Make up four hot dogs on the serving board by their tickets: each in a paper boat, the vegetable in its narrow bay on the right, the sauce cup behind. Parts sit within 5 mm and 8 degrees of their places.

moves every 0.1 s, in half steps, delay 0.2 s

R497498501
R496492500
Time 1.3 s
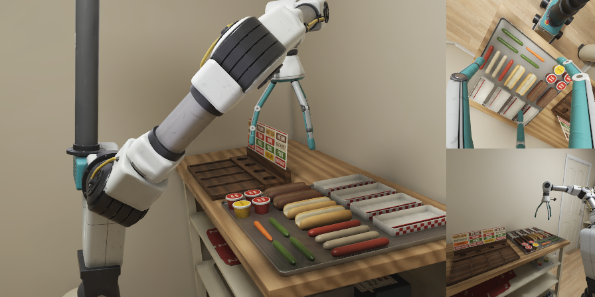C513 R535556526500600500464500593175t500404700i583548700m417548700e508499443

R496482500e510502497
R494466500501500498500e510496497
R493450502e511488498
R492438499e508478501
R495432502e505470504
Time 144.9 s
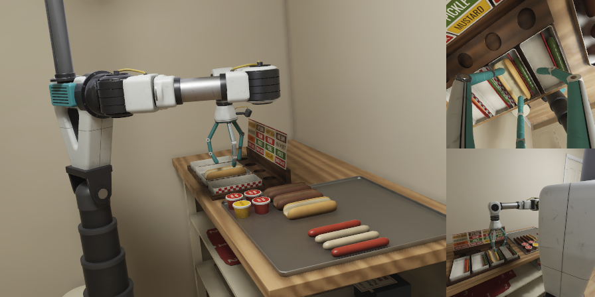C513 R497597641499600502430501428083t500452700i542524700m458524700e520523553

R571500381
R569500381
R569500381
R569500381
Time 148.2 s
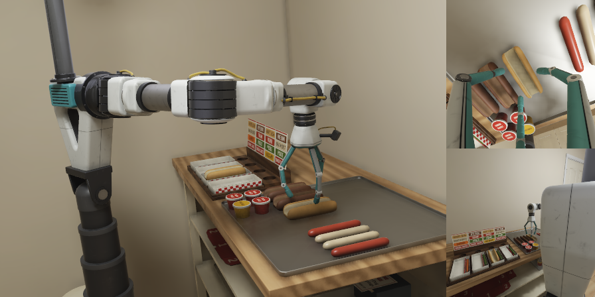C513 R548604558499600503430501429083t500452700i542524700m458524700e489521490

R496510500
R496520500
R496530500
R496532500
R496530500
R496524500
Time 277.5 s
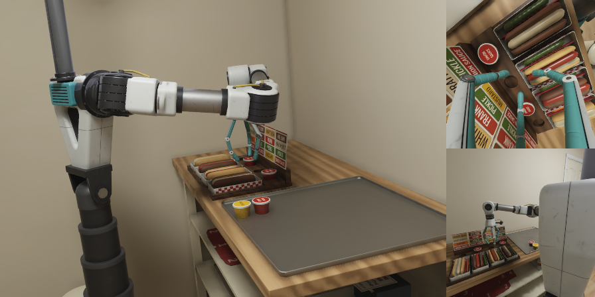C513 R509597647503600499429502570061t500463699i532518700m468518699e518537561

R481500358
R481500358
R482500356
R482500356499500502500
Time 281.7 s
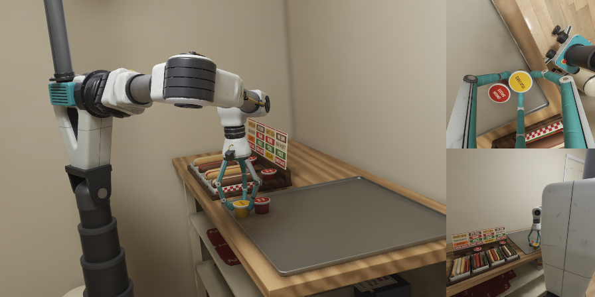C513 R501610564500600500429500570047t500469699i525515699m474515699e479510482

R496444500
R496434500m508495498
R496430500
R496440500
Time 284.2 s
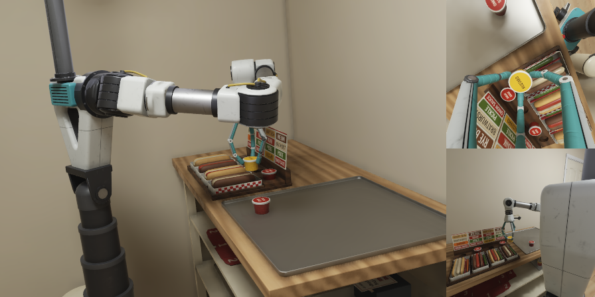C513 R513591623500600498429501570047t500469699i526514699m474515699e517534540

R524506633
R522512628
R518528610
R511542583
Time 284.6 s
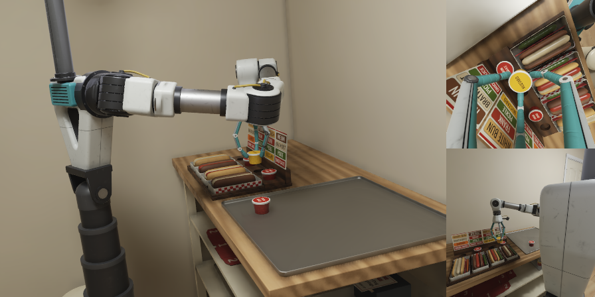C513 R517592645500600498429502570047t500469699i526514699m474515699e519536562

R507548550501500496500
R502544522t500507498i493496498m506494498
R500530506
R497518501
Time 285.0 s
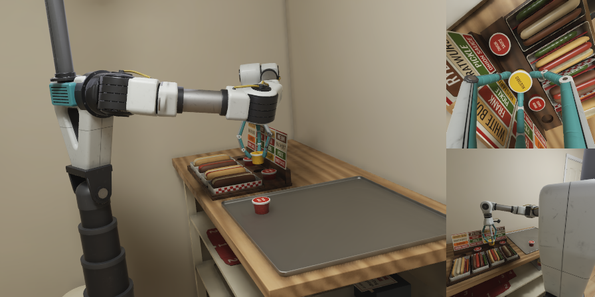C513 R520599658501600498429502570047t500469699i525514699m474515699e517539572

R496508499
hold
hold
R497498501
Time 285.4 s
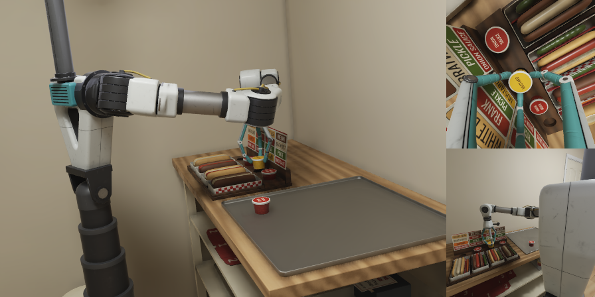C513 R520602658502600498429503570047t500470699i525514699m474514699e517540571

R497498501
hold
Rt500506499i494494499m508495498
hold
hold
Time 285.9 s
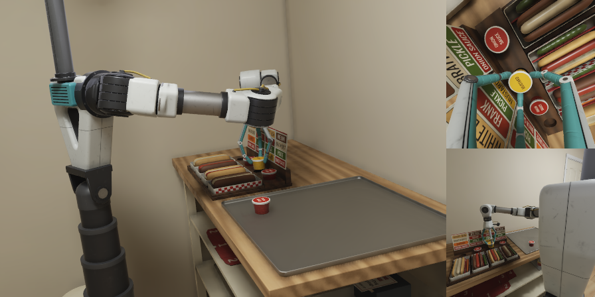C513 R520603658502600498429503570047t500470699i525514699m474514699e517540571

R496510500
R496522500501500503500
R496530500
R498528499
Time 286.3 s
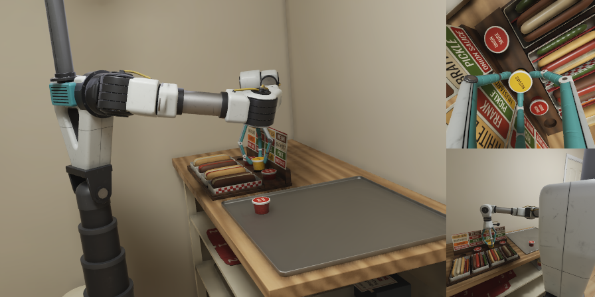C513 R520604659502600498429502570047t500470699i526514700m474514699e517541571

R498518499
hold
hold
hold
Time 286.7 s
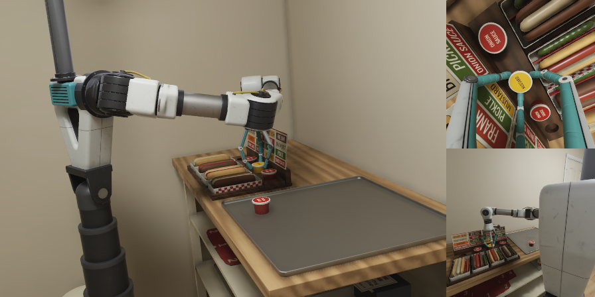C513 R520608659501600499429501570047t500470699i526514700m474515699e517543571

hold
Rt500503499i496498499m503497499
Rt500499500i500500501m500500501
Ri501500500m499501500
Rt500499500i502501500m499501500
Rt500498500i502501499m498501499
Rt500497500i503501500m498501500
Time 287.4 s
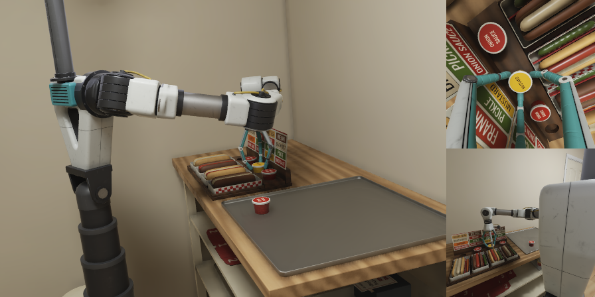C513 R520608659501600499429501570050t500468699i527515700m473516700e517543571

Rt500496500i505503500m496502500
hold
Rt500498501
Rm499501500
R496488499i500501500
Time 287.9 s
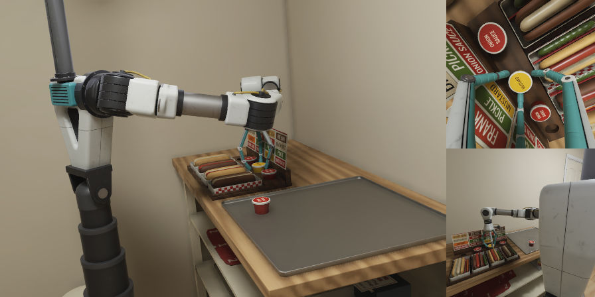C513 R520608659501600499429501570060t500463699i532518700m469518699e517543571

R496468499
R496448488
R496434466
R494440431
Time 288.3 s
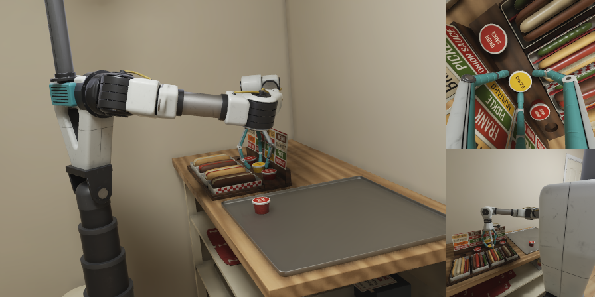C513 R520605658501600499429501570061t500463700i532518700m468518699e517542570

R493456395
R490476368e501480368
R490490353
R489498350
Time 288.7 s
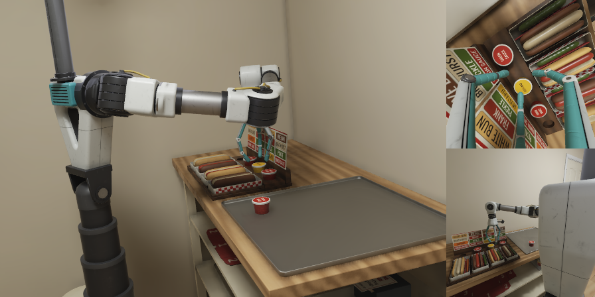C513 R519597644501600499429501570061t500463700i532518700m468518699e518538557

R487500349
R489500350499500502500
R489500350
R489500350
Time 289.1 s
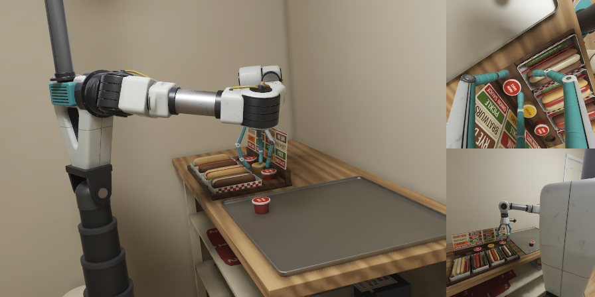C513 R518597620501600499429501570061t500463700i532518700m468518699e515535532

R489500350
R489502350500500500500
R489502350
R488504358
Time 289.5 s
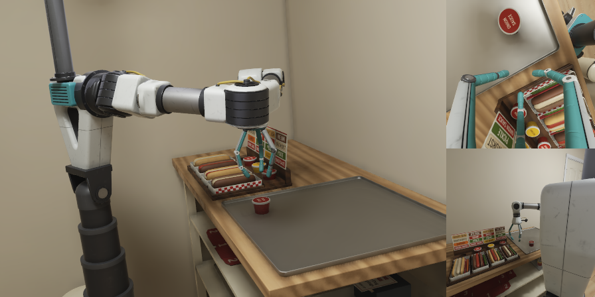C513 R517598595501600500429501570061t500463700i532518700m468518699e504527508

R489508372
R492516398499500502500
R495522430
R495522457
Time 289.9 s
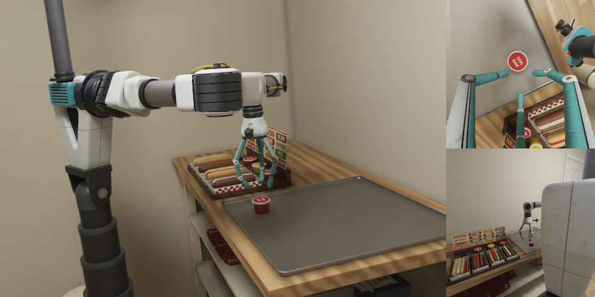C513 R515600574501600500429501570061t500463700i532518700m468518699e489515490

R495516479
R496510488500500500500
hold
hold
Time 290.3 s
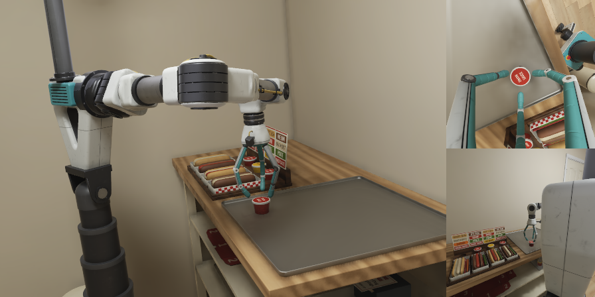C513 R515603568500600500429500570061t500463700i532518700m468518699e485512486

hold
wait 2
R497512501
R497526501
R497534501
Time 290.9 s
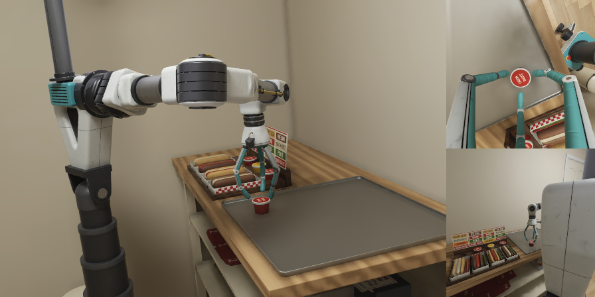C513 R515604568500600500429500570061t500463700i532518700m468518699e485512486

R497532501
R496520500
R496510500
hold
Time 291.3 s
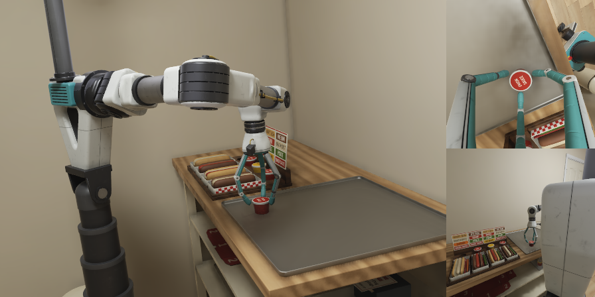C513 R515609568500600500429500570061t500463700i532518700m468518699e486513487

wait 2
Rt500503500i497498500m502499500
Rt500505500i495497500m504498500
Rt500506500
Rt500505500i496498500m504498500
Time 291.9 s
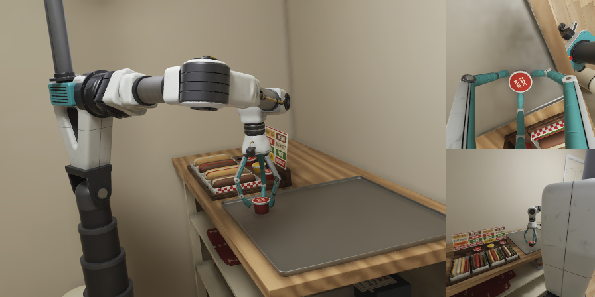C513 R515610568500600500429500570058t500465700i530518700m469518699e486513487

Rt500504499i496497499m504498499
Rt500507498i490494497m509494498
R497496501
R497484501t500507499m510494498
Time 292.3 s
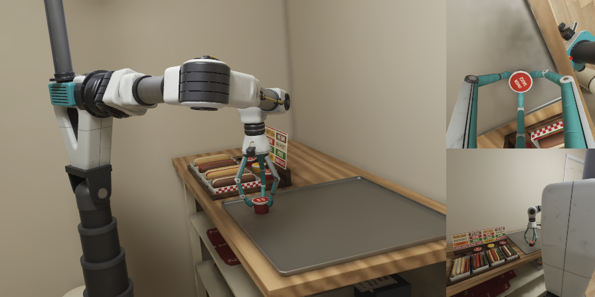C513 R515610568500600500429500570050t500470700i527515700m472516699e486513487

R497470501m509495498
R497452501t500506499e487498489
R496438500m508495498
R496430500
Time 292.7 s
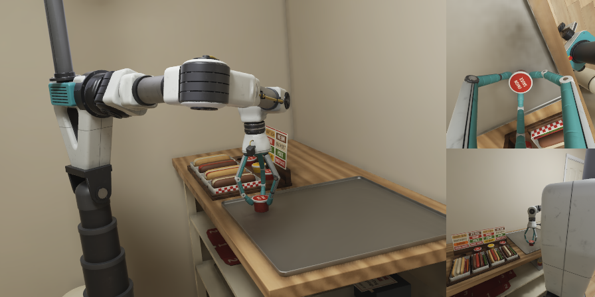C513 R515607568500600500429500570046t500471699i525514699m474515699e485513487

R496432500
R496450500
hold
hold
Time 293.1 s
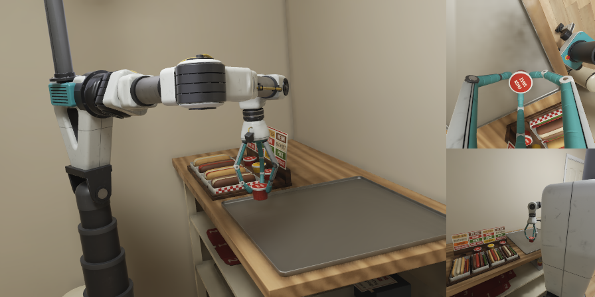C513 R515597568500600500429500570046t500471699i525514699m474515699e484512485

hold
R497496501
hold
hold
R497482518
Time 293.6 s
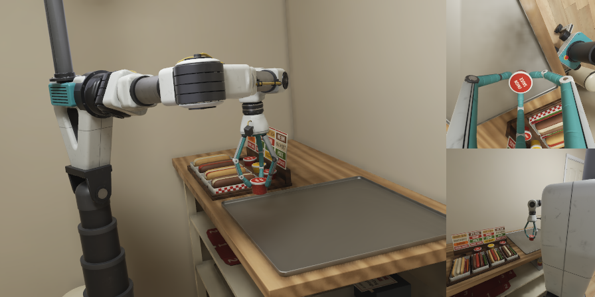C513 R515595568500600500429500570046t500471699i525514699m474515699e484512485

R497470537
R493468570
R491476597
R488486622
R488492639
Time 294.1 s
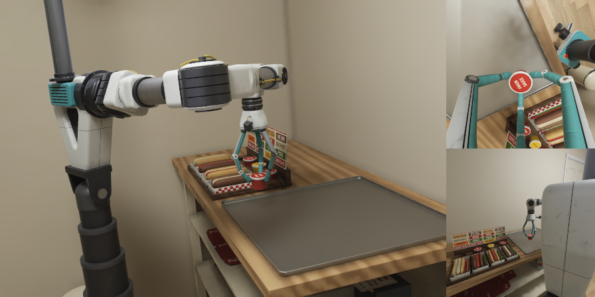C513 R515591574500600500429500570046t500471699i525514699m474515699e491516491

R487496647
R486498649501500498500e582556638
R486498649e571550640
R486498649e559542642
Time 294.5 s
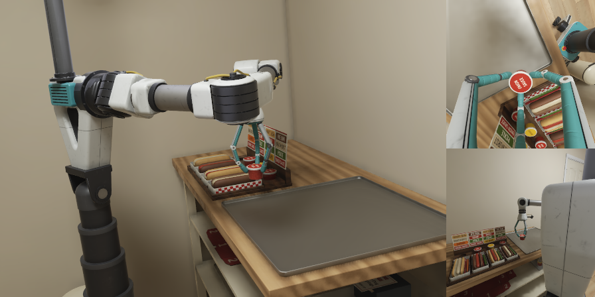C513 R513591596500600500429500570046t500471699i525514699m474515699e507528512

R486498649e549538647
R486500649i492497499m508494498
R484500648501500498500
R484498648
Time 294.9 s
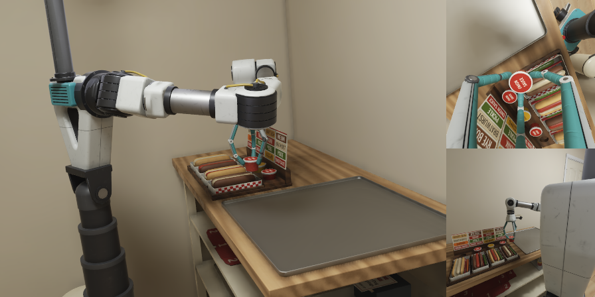C513 R512591620500600500429500570046t500471699i525514699m474515699e516535537

R484498648
R486498649t500504499i495497499m508497498
R487500647m507497498
R487500647501500496500i496497499
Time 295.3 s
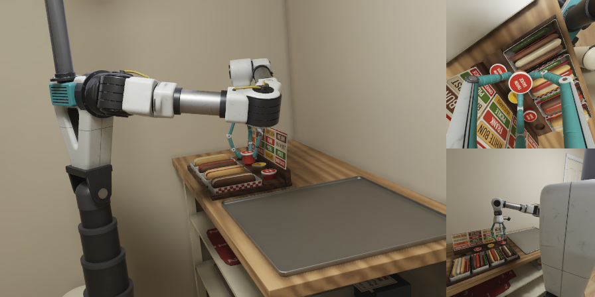C513 R510591645500600500429501570045t500472699i524515699m473514699e518538562

R487498647
R486498649i494497498
R486498649t500505499i493497498m508496498
R485500646i492497498m508495498
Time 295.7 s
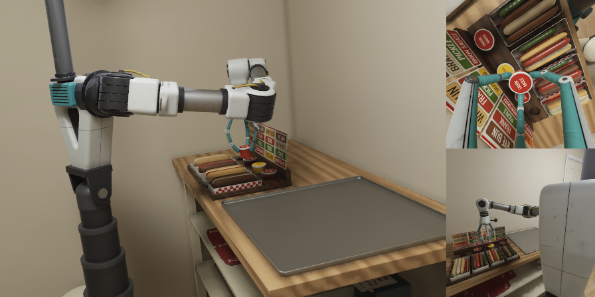C513 R509592669501600499429501570045t500472699i525514699m474515699e515537586

R487502647
R487510641
R488526622
R490542595
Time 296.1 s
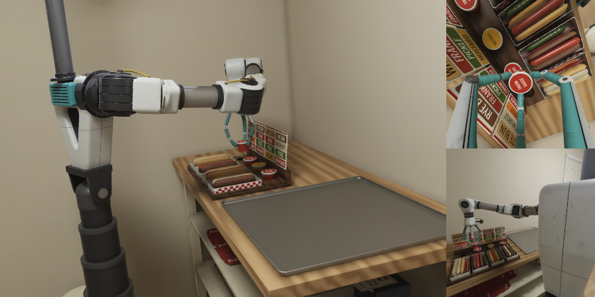C513 R507592693501600499429501570045t500472699i524514699m474515699e506534608

R492548559
R498544529
R499532508
R497520501
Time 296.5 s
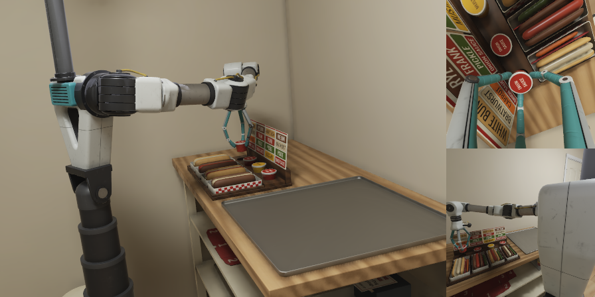C513 R506599708501600499429502570045t500472699i524514699m474515699e498534619

R496510499
R496504499
R498500499501500498500
hold
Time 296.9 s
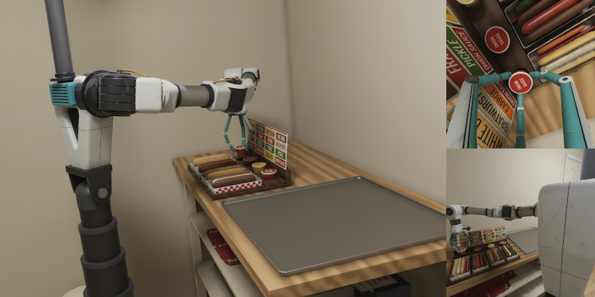C513 R506603708502600500429501570045t500472699i524514699m474515699e498536619

Rm509496498
hold
hold
R496512499503500503500
